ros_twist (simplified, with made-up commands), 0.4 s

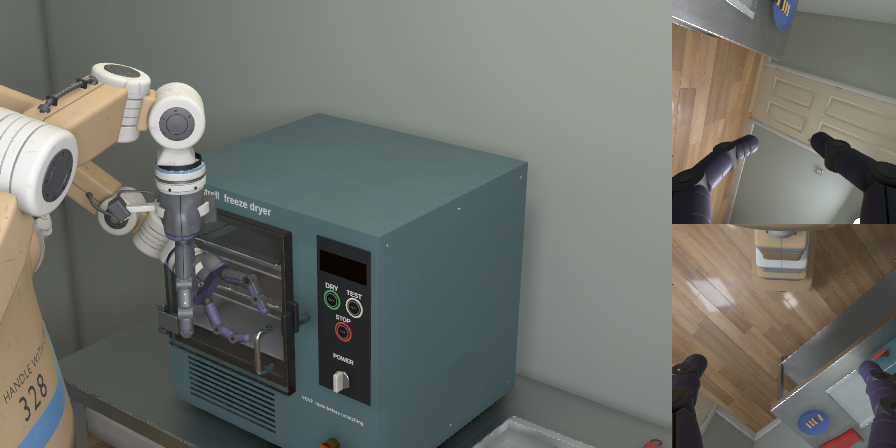R 284 21 1446, 0 0 -100, 0 100 0, 126, tips 0 -74 146, 0 74 147. L 365 408 1207, 66 -60 -45, 52 -7 85, 44, tips 0 31 146, 0 -29 147. Camera 353 -1241 2062, 8 92 -38, 100 -9 -1

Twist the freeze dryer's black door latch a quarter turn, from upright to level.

right_twist: {linear: {x: 0.000, y: 0.000, z: 0.000}, angular: {x: 0.00, y: 0.00, z: 0.00}}
right_gripper: {position: 0.126}
right_thumb: {thumb_x: 0.000, thumb_y: 0.000, thumb_z: 0.000}
right_index: {index_x: 0.000, index_y: 0.000, index_z: 0.000}
left_twist: {linear: {x: 0.017, y: 0.013, z: -0.039}, angular: {x: -0.50, y: -0.17, z: 0.52}}
left_gripper: {position: 0.044}
left_thumb: {thumb_x: 0.000, thumb_y: 0.000, thumb_z: 0.000}
left_index: {index_x: 0.000, index_y: 0.000, index_z: 0.000}
